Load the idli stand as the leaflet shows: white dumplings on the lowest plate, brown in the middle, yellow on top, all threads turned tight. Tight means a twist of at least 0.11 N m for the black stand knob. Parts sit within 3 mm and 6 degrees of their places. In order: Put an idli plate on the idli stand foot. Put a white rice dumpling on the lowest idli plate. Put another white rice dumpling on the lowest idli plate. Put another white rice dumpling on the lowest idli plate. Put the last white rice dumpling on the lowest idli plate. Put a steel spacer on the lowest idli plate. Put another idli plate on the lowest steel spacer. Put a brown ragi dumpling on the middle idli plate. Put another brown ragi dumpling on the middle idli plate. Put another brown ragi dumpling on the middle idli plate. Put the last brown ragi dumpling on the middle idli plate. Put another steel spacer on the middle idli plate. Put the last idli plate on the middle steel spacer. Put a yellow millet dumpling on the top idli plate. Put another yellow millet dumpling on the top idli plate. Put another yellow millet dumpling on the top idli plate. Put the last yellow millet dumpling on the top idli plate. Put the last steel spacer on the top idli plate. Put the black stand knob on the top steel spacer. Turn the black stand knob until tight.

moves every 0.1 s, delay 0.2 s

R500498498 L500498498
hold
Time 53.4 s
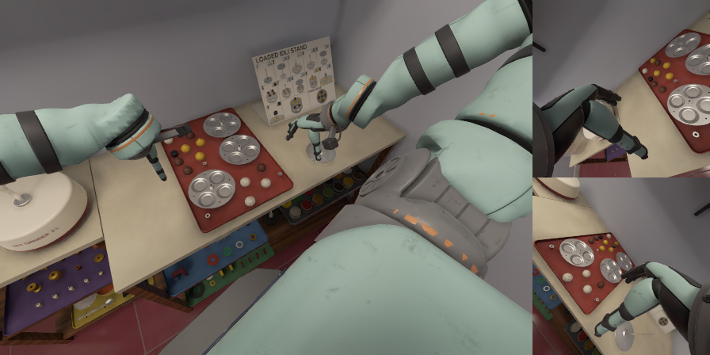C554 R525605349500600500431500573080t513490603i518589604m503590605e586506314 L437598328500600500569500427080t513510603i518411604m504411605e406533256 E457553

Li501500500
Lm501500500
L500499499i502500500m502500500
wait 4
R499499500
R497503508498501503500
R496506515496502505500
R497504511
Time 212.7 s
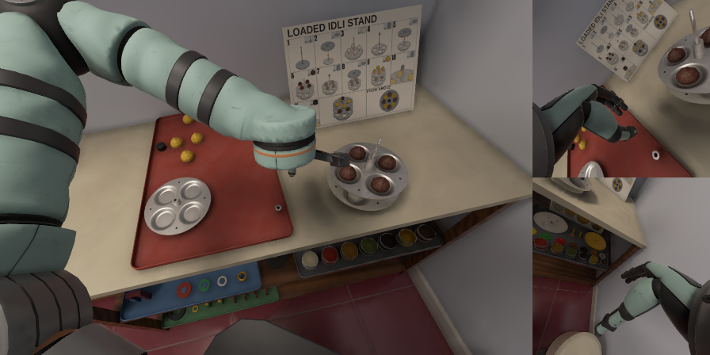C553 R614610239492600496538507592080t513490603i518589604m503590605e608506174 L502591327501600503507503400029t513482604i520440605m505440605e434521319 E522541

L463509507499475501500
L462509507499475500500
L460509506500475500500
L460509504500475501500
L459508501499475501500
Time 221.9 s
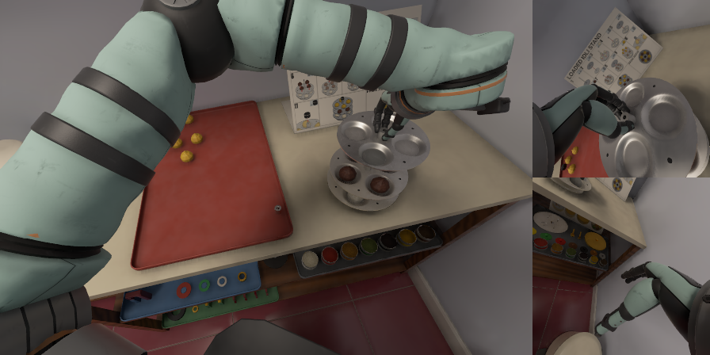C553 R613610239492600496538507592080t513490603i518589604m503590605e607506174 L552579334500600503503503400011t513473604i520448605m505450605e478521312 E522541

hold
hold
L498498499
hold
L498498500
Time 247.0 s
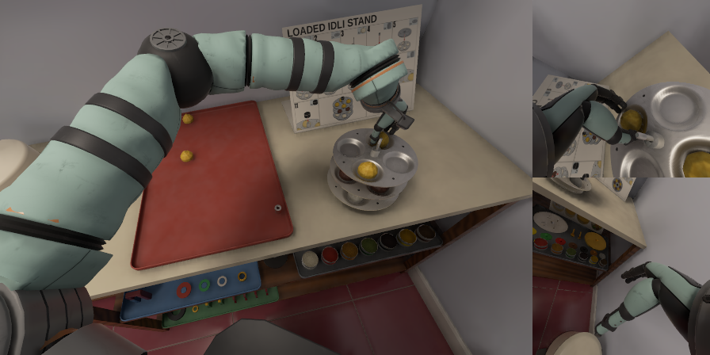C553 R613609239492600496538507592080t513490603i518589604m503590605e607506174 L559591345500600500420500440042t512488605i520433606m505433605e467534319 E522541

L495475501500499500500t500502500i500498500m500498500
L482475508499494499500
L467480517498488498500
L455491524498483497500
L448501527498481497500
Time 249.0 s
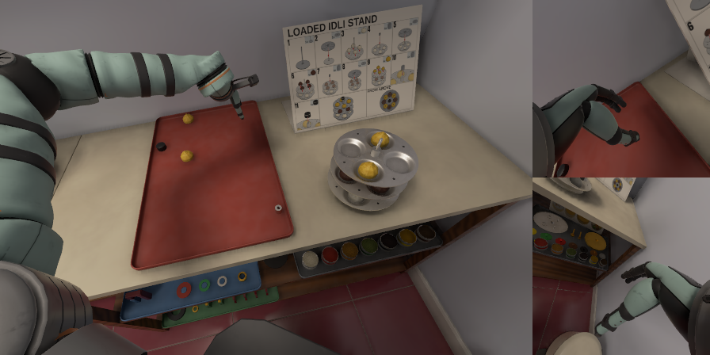C553 R614609239492600496538507592080t513490603i518589604m503590605e608506174 L466598390521597512537504407046t512490605i520431606m505431605e411536314 E522541

L448508526503481498500
L448509526503482498500
L449510526503483499500
L451512526503483499500
L456514524503485499500
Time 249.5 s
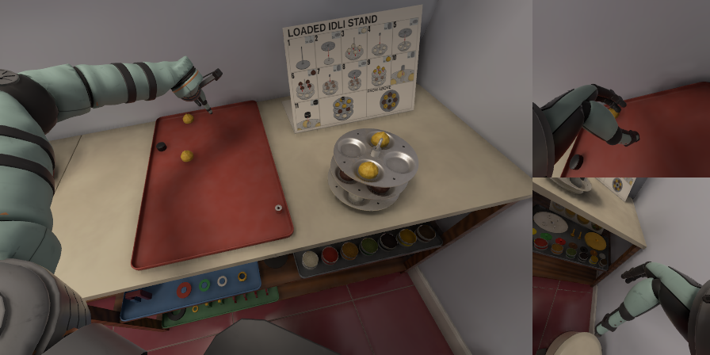C553 R614609239492600496538507592080t513490603i518589604m503590605e608506174 L439603403520595523565505424046t512490605i520431606m505431605e408540314 E522541

L467518518503489499500
L479520511502493500500
L491513504
L498503500501499501500
hold
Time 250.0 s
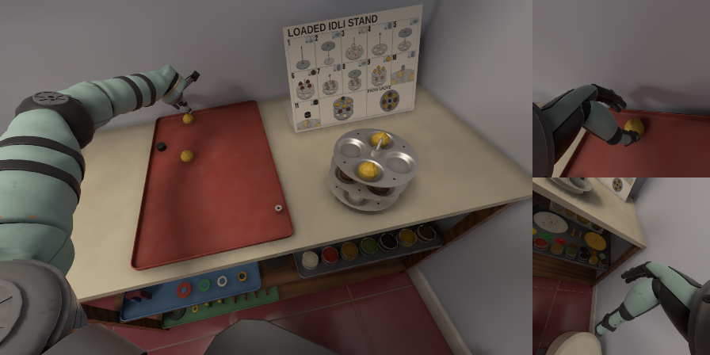C553 R614609238492600496538507592080t513490603i518589604m503590605e608506173 L418614415515594531582505443046t512490605i520431606m505431605e415552317 E522541

L501498499
hold
L501500499
L501509499
L500517499t501497500i500503500m500503500
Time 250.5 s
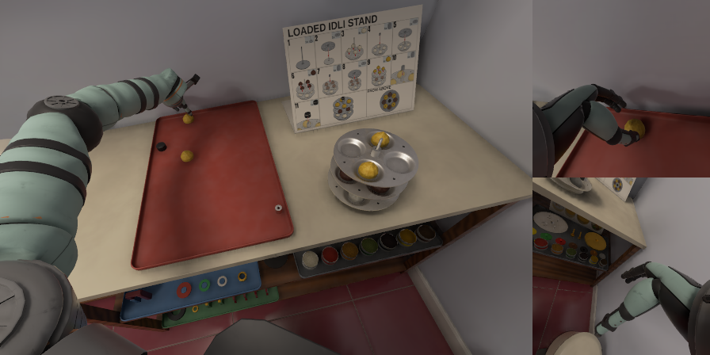C553 R614609239492600496538507592080t513490603i518589604m503590605e608506174 L418614415515594531582506443046t512490605i520431606m505431605e416552318 E522541

L500518499t501491500i500508500m500508500
L500514499t500488500i500512500m500512500
L501507499t500488500i500513500m500512500
L500501498t500500499i499502500m500500499
Lt500496499i499502499m500501499
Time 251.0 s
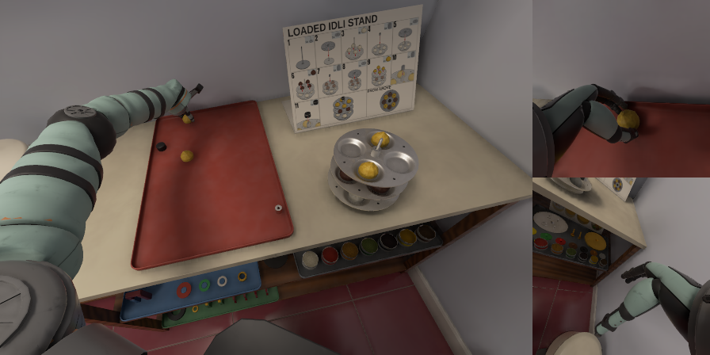C553 R614609238492600496538507592080t513490603i518589604m503590605e608506173 L418622415515594531582506443033t513484605i521438606m505438606e419558318 E522541

Lt501493498i498502498
Lt501491499i499505499m500503500
Lm500503499
Lt500493499
Lm500503499
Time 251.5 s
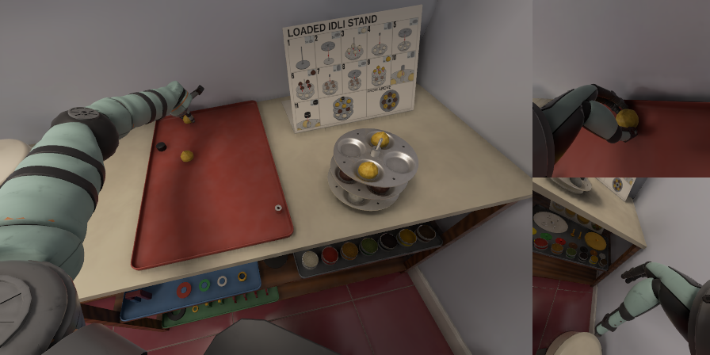C553 R614609239492600496538507592080t513490603i518589604m503590605e608506174 L418623415515594531582506443031t513483604i520439606m505439605e419558318 E522541

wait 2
L500488499
L502476498
L512468493500503500500
L525465486500507500500
L538468480500511499500
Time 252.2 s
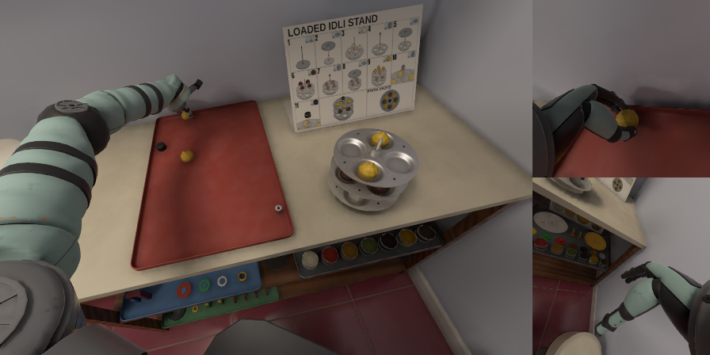C553 R614609238492600496538507592080t513490603i518589604m503590605e608506173 L419617415514594531582506443030t513482604i520440606m505439605e417554318 E522541

L548474476500514499500
L553478473499516500500
L554480472499516500500
L554481472499516499500
L554481471499517499500
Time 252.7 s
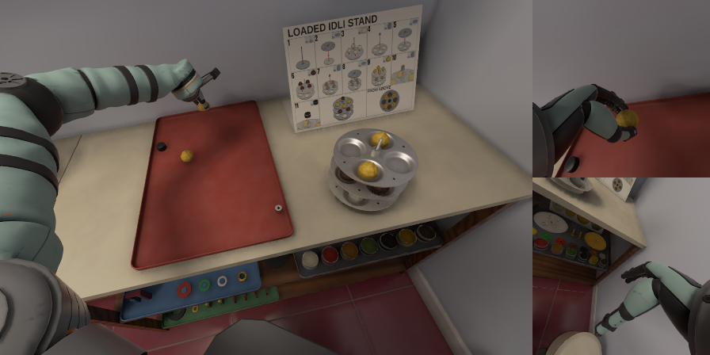C553 R614609239492600496538507592080t513490603i518589604m503590605e608506174 L446601402522594527564507423029t513482604i520440606m505439605e409539314 E522541

L554480470500517500500
L553479469500517500500
L552479468499517499500
L552479468499517499500
L551479468499517500500
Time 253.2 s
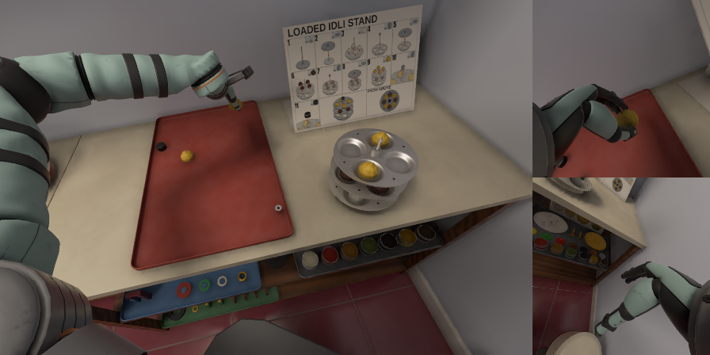C553 R614609239492600496538507592080t513490603i518589604m503590605e608506174 L475591385529594519537507407029t513482604i520440606m505440605e411534314 E522541

L551479467499517500500e518490506
L551479467500517499500e520489506
L550480466500517499500
L550481466499517500500
L550482466499516500500
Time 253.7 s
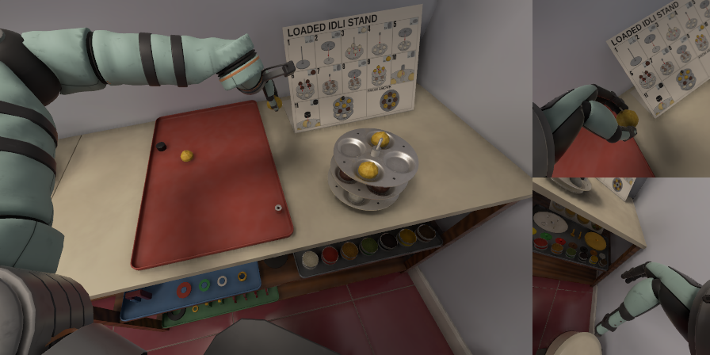C553 R614609238492600496538507592080t513490603i518589604m503590605e607506174 L503580367534594509507507400029t513482604i520440606m505440605e420528317 E522541

L550485466500516499500
L551486466500516499500
L551488465500516500500
L551490465500516499500
L551495465500516499500
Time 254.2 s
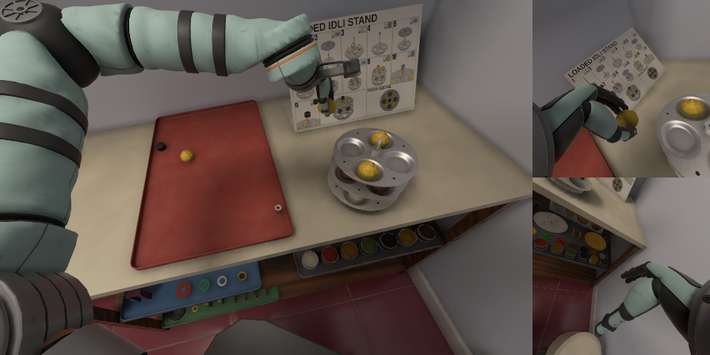C553 R614609238492600496538507592080t513490603i518589604m503590605e607506174 L532573348534594498476506403029t513482604i520440606m505440605e437524320 E522541

L550501466500515499500
L547510469500514499500
L541520472500512499500
L526528481500508499500
L512530491500504499500
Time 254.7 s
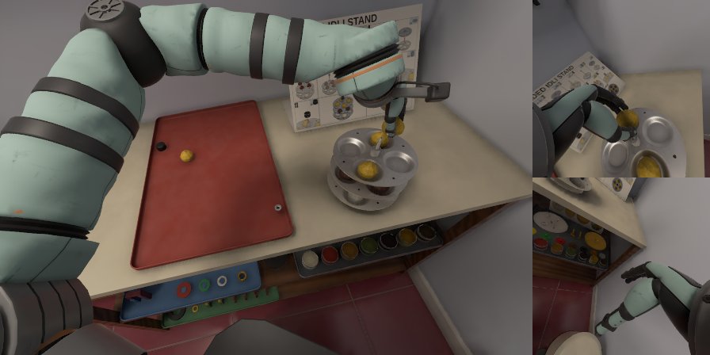C553 R613609238492600496538507592080t513490603i518589604m503590605e607506174 L559577330532594488451506413029t513482604i520440606m505440605e459528320 E522541

L503519497
hold
hold
hold
L499507499
